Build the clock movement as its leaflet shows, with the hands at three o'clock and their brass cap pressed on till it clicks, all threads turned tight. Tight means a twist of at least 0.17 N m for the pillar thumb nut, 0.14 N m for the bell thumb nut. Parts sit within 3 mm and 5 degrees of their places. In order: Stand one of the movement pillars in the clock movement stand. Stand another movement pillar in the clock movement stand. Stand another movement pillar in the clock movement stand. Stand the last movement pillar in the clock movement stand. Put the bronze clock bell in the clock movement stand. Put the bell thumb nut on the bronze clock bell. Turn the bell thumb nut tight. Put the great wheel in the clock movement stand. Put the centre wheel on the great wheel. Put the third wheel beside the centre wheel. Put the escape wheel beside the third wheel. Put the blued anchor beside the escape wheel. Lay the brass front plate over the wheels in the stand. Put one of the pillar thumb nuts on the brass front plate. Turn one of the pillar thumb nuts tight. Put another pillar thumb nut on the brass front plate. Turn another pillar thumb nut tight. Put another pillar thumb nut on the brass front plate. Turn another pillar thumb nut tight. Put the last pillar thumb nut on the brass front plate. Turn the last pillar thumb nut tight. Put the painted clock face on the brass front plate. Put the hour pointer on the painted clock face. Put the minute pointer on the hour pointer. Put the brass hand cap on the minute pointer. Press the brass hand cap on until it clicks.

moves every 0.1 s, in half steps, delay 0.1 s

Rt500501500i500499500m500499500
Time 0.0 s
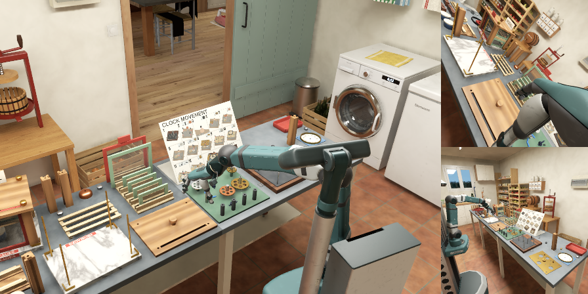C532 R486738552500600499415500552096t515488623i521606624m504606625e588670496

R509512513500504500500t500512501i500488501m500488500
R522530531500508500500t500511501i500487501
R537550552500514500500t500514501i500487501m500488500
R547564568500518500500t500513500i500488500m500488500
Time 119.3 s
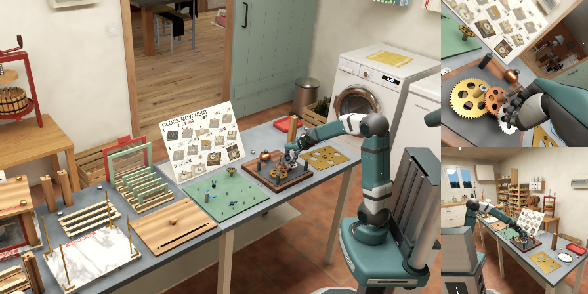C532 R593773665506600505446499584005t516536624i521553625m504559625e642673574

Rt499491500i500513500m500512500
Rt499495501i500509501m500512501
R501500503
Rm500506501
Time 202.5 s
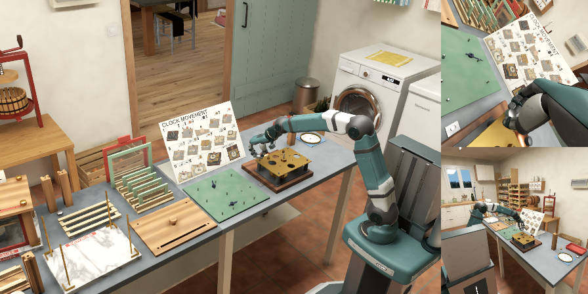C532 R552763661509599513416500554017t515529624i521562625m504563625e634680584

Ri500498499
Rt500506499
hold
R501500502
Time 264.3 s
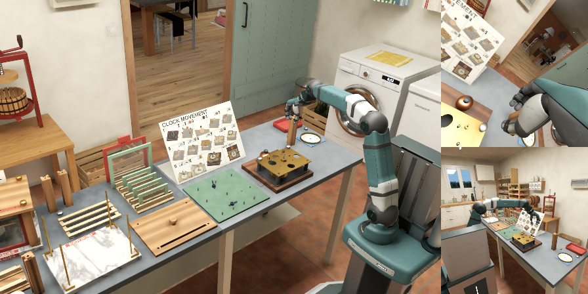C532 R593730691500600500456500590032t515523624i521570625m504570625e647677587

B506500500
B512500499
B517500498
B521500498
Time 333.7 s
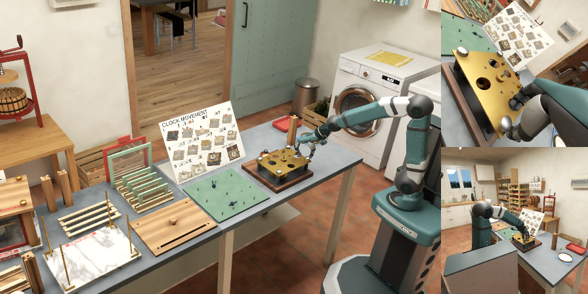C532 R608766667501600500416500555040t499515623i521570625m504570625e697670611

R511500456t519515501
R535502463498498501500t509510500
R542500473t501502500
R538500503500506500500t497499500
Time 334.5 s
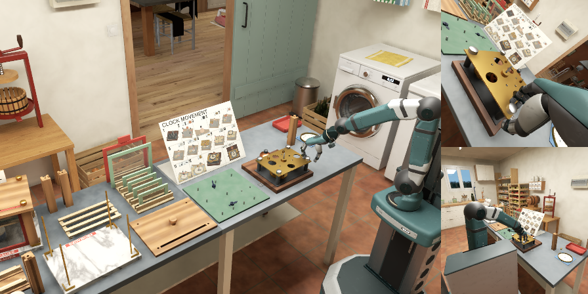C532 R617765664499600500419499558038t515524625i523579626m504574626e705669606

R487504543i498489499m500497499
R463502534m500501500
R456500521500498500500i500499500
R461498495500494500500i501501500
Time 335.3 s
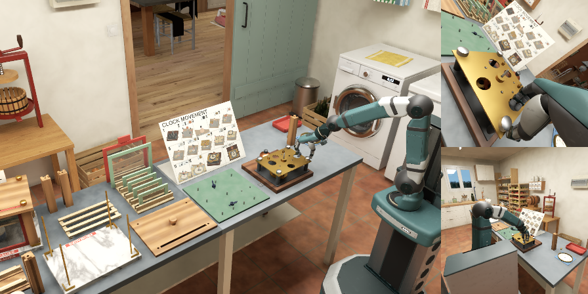C532 R608766667501600500417501555041t500514623i521570625m504570625e697670611

R511500456501494502500t518516500
R535500463t507508499
R538500471t501501500
R525500483t497498500
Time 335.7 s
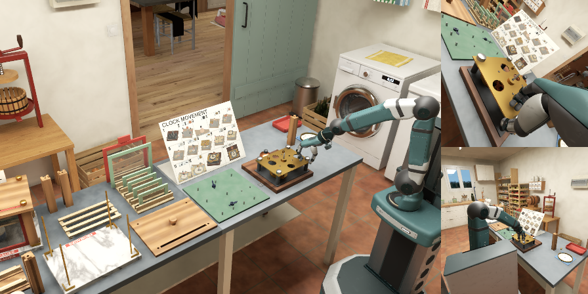C532 R611766659500600501414500551029t519525624i521570625m504570625e702670608

hold
R503500500
hold
R502500503500502500500
R513500520500508500500
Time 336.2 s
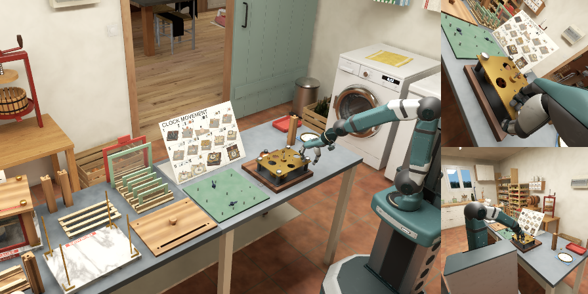C532 R613766657500600500414500551032t516523624i521570625m504571625e705669606

R528500539500512500500
R540502552500516500500
R543502555499518498500m498490498
R521504550m499489498
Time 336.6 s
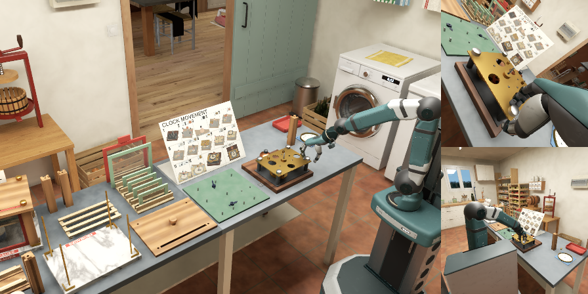C532 R616765663499600501418499557038t516523624i523576626m505578627e705669606

R489504544i499489499m500497500
R463502534m500501500
R458500520500498500500i500499500
R462500494500494500500i500501500
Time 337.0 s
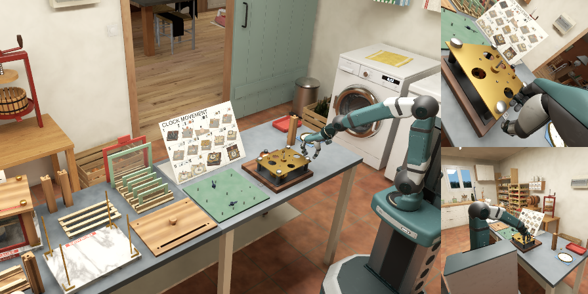C532 R615766672500600500421500561031t515523624i521569625m504569625e701670610

R468500472501490502500
R468500459501488502500
R469500453500488500500t509502501
R486500453500490500500t515507501
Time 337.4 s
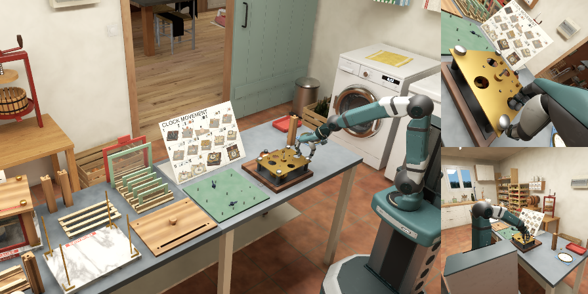C532 R609766668500600500417500556037t501518623i521570625m504570625e697670611

R511500456t517515501
R536500462t506508500
R546498472t500501500
R541500501500506500500t497499500
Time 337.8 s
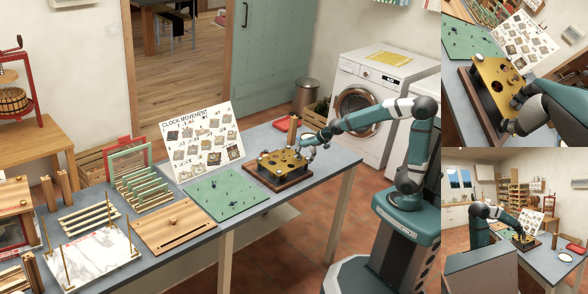C532 R610766659500600500414500552030t518525624i521570625m504570625e702670608

R537500532500512500500t497498500
R542502551499516498500
R544504557499518498500t499499500m498488498
R520504553m499486497
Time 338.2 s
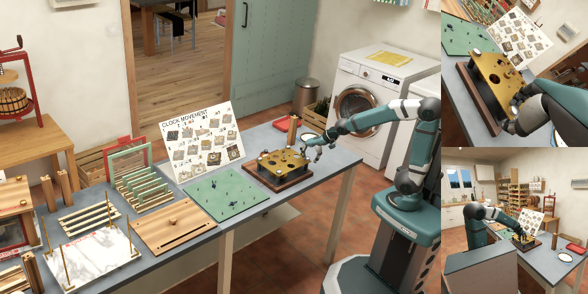C532 R616765662499600501418499557039t516524624i523576626m505580627e706669605

R487504548499506498500i497486499m500495499
R461502538m500500501
R454502523500498500500i500499500m500502501
R462500497500492500500m500502501
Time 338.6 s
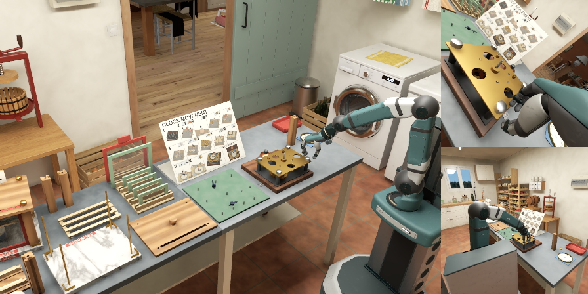C532 R615766672500600500421500561030t515523624i521569625m504568625e701670610

R468500472500488500500
R468498459500488500500i500501500
R469500453500488500500t508502501
R489500450500490500500t515504501
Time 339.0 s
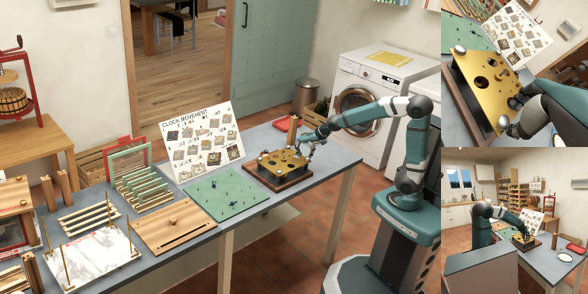C532 R608766669501600500417500556034t500521623i521570625m504570626e697670612

R514502449t524508503
R534510456t522511501
R545502473t507503500
R544498501501508502500t500499500
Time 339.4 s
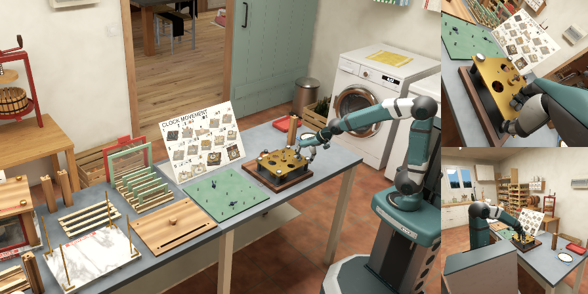C532 R609766659501600500414501551030t516525624i521570625m504570626e702670608

R538500533500514500500t497497500
R542502554499518498500t497498500m499495498
R546502560499518498500m497489497
R521502557499514498500i498497499m499485496
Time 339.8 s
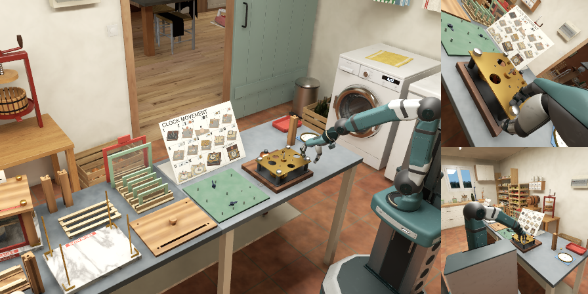C532 R616766662499600500418499557039t516524624i524574626m505581628e706669605

R488504550i497487498m500494498
R461502538502500499500i499493499m500500501
R456502522502496499500i499499500
R461498495500492500500m500502501
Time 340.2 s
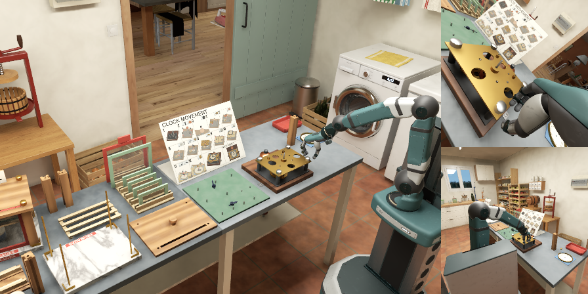C532 R615766672500600500421500561030t515523624i521569625m504568624e701670610

R466500473500490500500m500501500
R469500460501488502500m500501500
R469500453500488500500t509502500
R489500450498492501500t515505501
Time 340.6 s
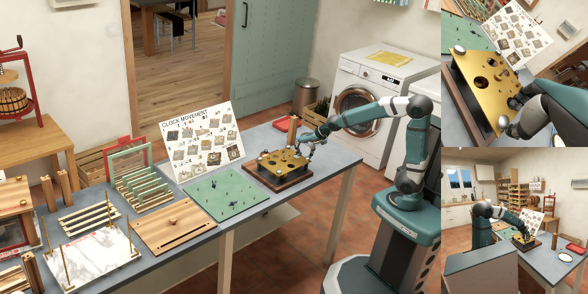C532 R608766669501600501417500556035t501520623i521570625m504570625e697670611

R514502449498496501500t525509502
R534508459t521511501
R545502473t505503500
R544500501500506500500t498499500
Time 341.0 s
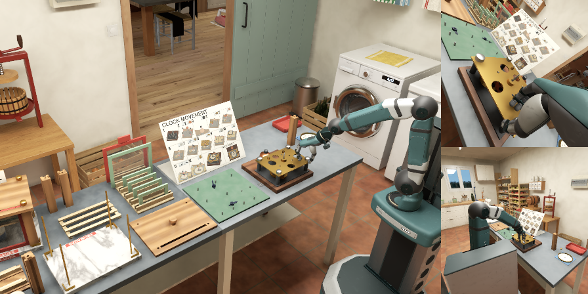C532 R610766659500600500414500552030t518525624i521570625m504570625e702670608

R537500532500512500500t495497500
R540502552499518498500
R546504560499518498500m497489498
R523506556499514498500t499500500i498497500m499486497
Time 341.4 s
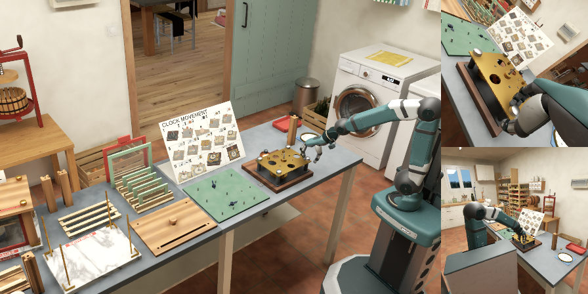C532 R616765662499600501418499557038t516523624i524573625m505581627e706669605

R490504546499506498500i497487499
R465500510499496498500i499493499m500499500
R464500477502488499500i500499500m500502501
R481498472
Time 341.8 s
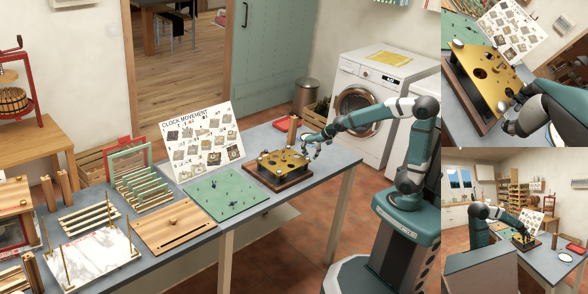C532 R615766670500600500420501560030t515523624i521569625m504568625e702670609

R492500486m500502500
Ri500501500
R499500498500500500500
hold
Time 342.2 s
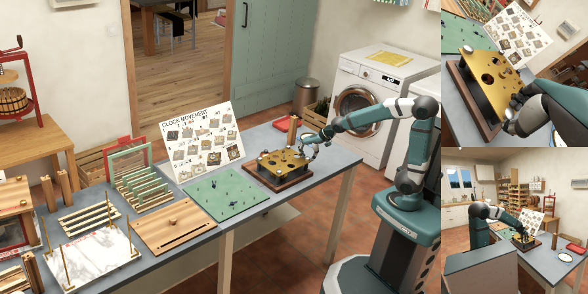C532 R613766666500600500418500557031t515524624i521570625m504570625e701670609

hold
hold
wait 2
R513498520500506500500
R522498538500512500500
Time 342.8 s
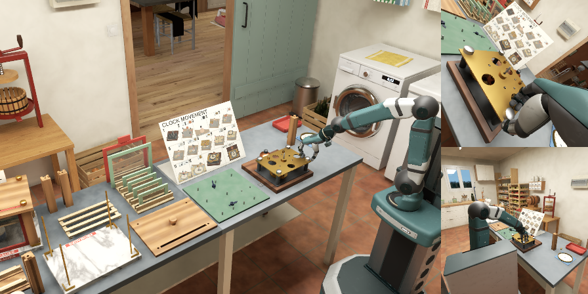C532 R613766666500600500418500557032t515524624i521570625m504570625e701670609

R504500538
R474502522500500500500
R462502497500494500500
R466500473500490500500
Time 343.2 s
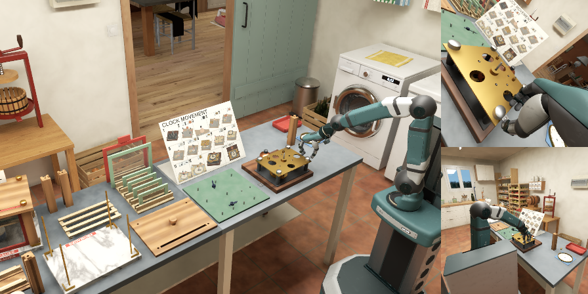C532 R613766672500600500420500560032t515524624i521570625m504570625e699670611

R468498459500488500500
R469500453500488500500t510503501
R489500450500490500500t515506502
R515506451t521509502
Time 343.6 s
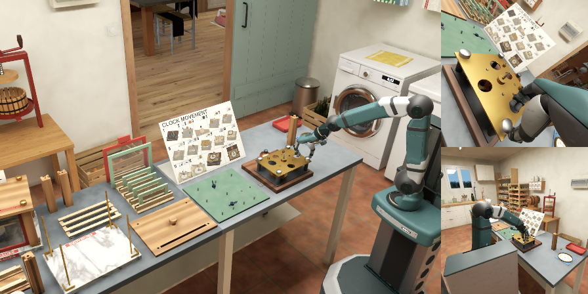C532 R607765666500600500416500554038t497517622i521570625m504570625e697670611

R534508459t518509500
R545500473t504501500
R543500500500506500500t498498500
R537500532500514500500
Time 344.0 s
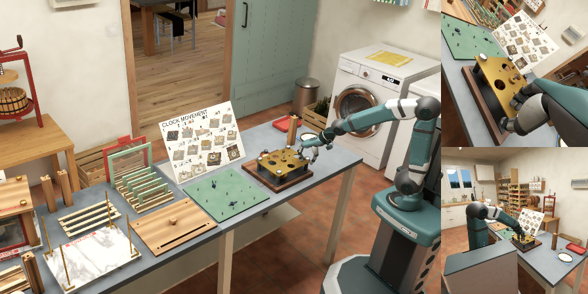C532 R612766658500600500414500552029t520526624i521570625m504570625e704670606

R542502554499518498500m499497500
R547504567499518498500m495495500
R526504576499516498500m491491499
R500508568i497499500m495483497
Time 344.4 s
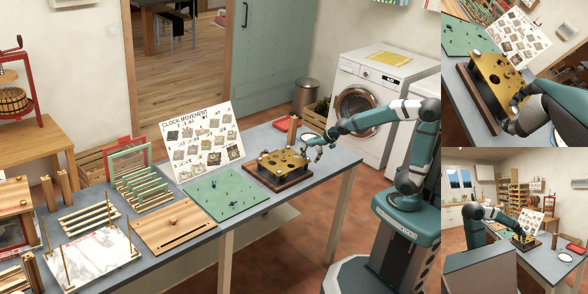C532 R616765662499600500418499558038t516524624i525571625m508583627e706669605

R476512554i497496499m499495498
R461504531502498499500i499498500m501500500
R463500498502492499500m501503500
R468500475500490500500
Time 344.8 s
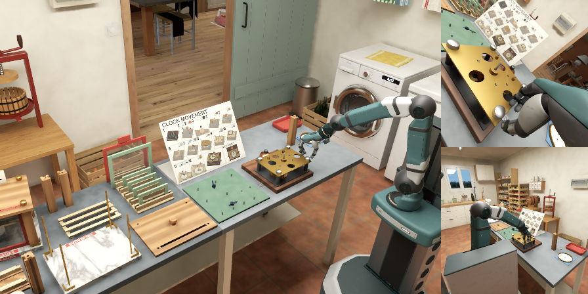C532 R613766672500600500421500561030t515523624i522570625m503568625e699670611

R467498460501488502500m500501500
R469500453501488502500t509503501
R489500450500490500500t515506502
R515508451t521509502
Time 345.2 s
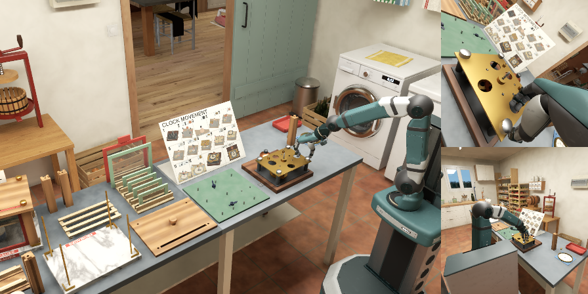C532 R607765666500600501416500554037t497517622i521570625m504570625e698670611

R534508459t519509500
R545500473t504501500
R543498500500508500500t498498500
R537500532500514500500
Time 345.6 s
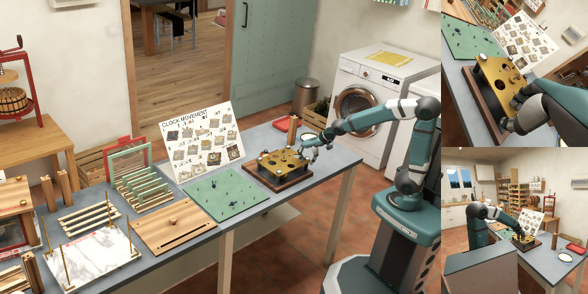C532 R612766658500600500414500552029t521526624i521570625m504570625e704670606

R540502552499518498500
R546502566499518498500m496494499
R525506569499514498500m494486498
R499508561m498484497
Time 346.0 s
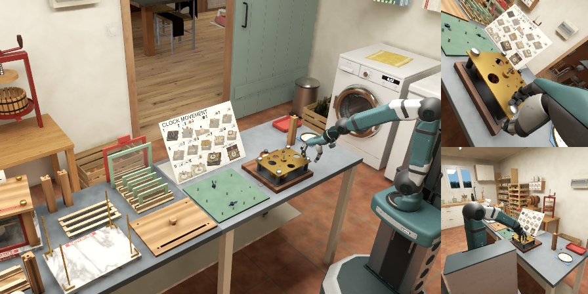C532 R616765662499600500418499558037t516523624i527571626m505581627e706669605

R483510541499502498500i491499500m499488498
R475508494499494498500m500499500
R482498474502492499500i499500500m501504501
Ri501500500
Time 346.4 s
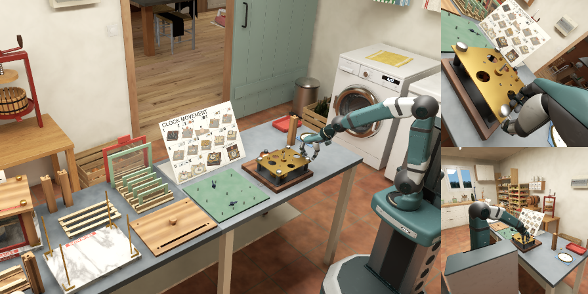C532 R614766667500600500419500559029t516523624i520570626m503565624e702670609

R497500500
R499500498500500500500
hold
R501500502
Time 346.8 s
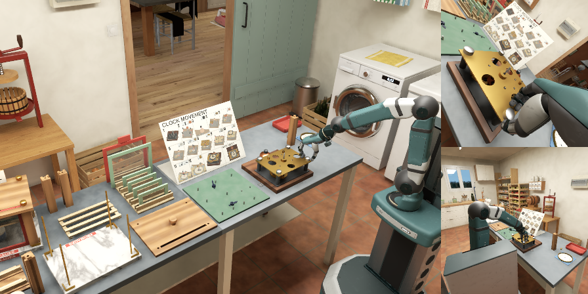C532 R613766666500600500418500557032t516523624i521570626m504570625e701670609

R501500502
hold
hold
R514498522500506500500
R523498540501512502500
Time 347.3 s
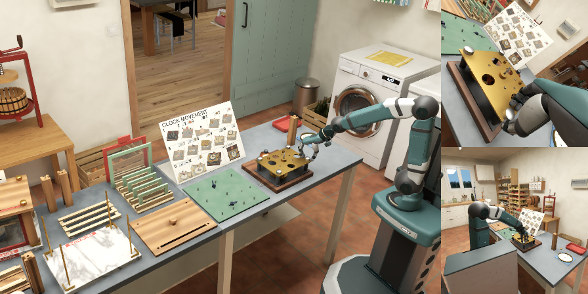C532 R613766666500600500418500557032t516523624i521570626m504570625e701670609

R503498540
R474500522500500500500
R462500497500494500500
R466500473500490500500
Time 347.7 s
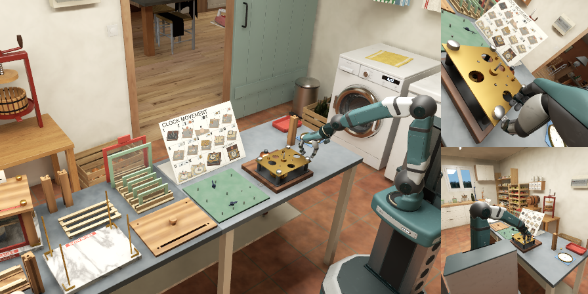C532 R613765672500600500421500561032t516523624i521570626m504570625e699670611

R468498459500488500500
R469500453500488500500t509503501
R489504450500490500500t515506501
R514510453t518508501
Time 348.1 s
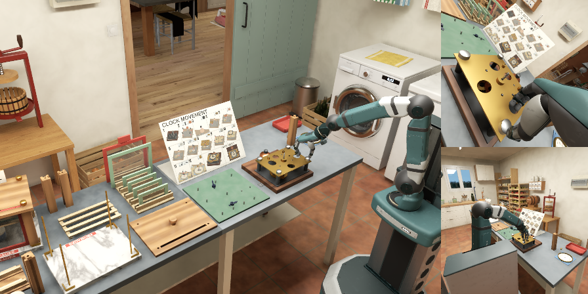C532 R607764666500600500416500554037t501518623i521570626m504570625e698670611

R535506460500498503500t513507500
R545498470t502501500
R543500500500506500500t498499500
R537502532499514498500t495498500
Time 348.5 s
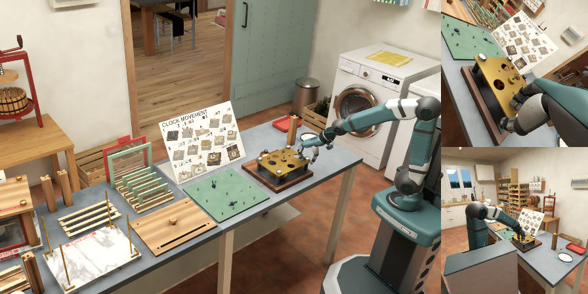C532 R612765658500600501414499552029t520526624i521570626m504570625e705670606

R540502552499518498500
R546502563499518498500m496493498
R522504559499514498500m497485497
R494508565m499486497
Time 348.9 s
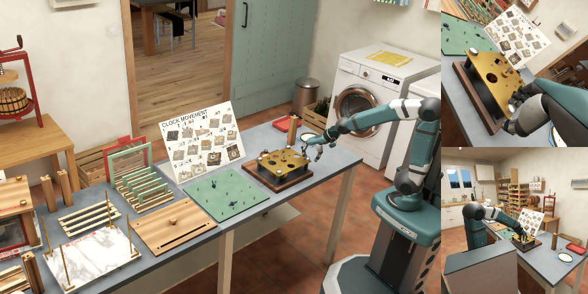C532 R617765663499600501419499558037t515524624i528573626m505579627e707669605

R470512553i496494499m499497499
R458502527502498499500m500502500
R464498495502492499500i500499500
R468500475500490500500i500501500
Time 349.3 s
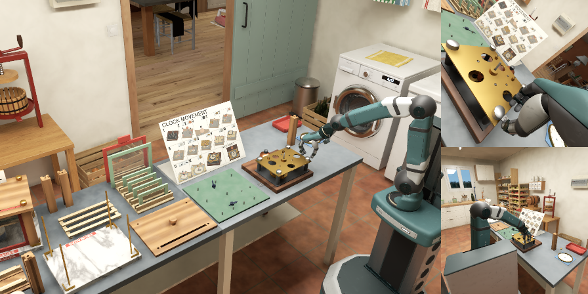C532 R613766672500600500421500561030t515524624i521570625m504568624e699670611

R468498462500488500500m500501501
R470500455500488500500t509501501
R489502450500490500500t514503501
R514508449t518506502
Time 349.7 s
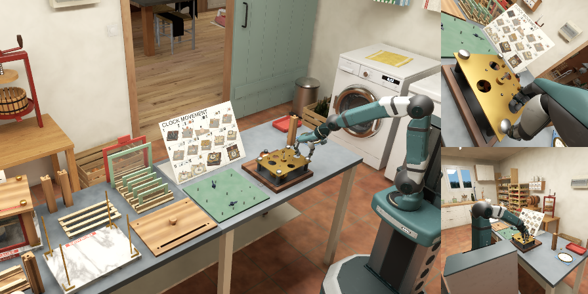C532 R607765667501600501416500554036t498520623i521570625m504571625e698670611

R533508457t519507500
R545500470t506502500
R543498500500506500500t500499500
R537500532500514500500t495498500
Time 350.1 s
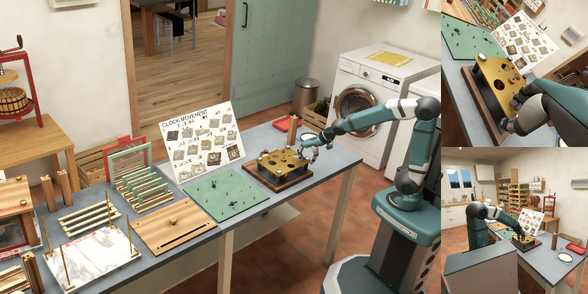C532 R612765658500600500414500552030t520525624i521571625m504571625e704670606

R540502552499518498500m499495499
R547502565499520498500m496492498
R522504559499514498500m497485497
R493510553i496494499
